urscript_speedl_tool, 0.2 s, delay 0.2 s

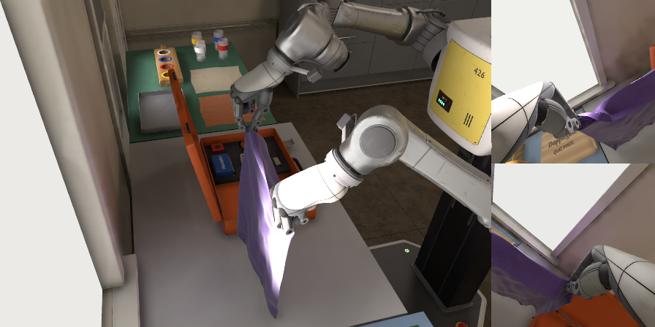R 12 511 782, -3 100 9, -97 -1 -25, 0, tips 18 47 134, 17 62 135, 7 49 68, -11 46 61. L 80 542 516, -3 99 14, 97 0 25, 0, tips 18 -47 134, 18 -57 136, 7 -48 68, -11 -47 60. Base. Camera 938, 0 62 79, 100 0 0

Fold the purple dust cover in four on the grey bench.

speedl(in_tool([0.000, 0.000, 0.000, 0.00, 0.00, 0.00]), a=5) # right
rq_move(255) # right
set_thumb([0.000, 0.000, 0.000]) # right
set_index([0.000, 0.000, 0.000]) # right
set_middle([0.000, 0.000, 0.000]) # right
set_ring([0.000, 0.000, 0.000]) # right
speedl(in_tool([0.002, 0.000, 0.000, 0.00, 0.00, 0.00]), a=5) # left
rq_move(254) # left
set_thumb([0.000, 0.000, 0.000]) # left
set_index([0.000, 0.000, 0.000]) # left
set_middle([0.000, 0.000, 0.000]) # left
set_ring([0.000, 0.000, 0.000]) # left
set_base([0.000, 0.000, 0.00])
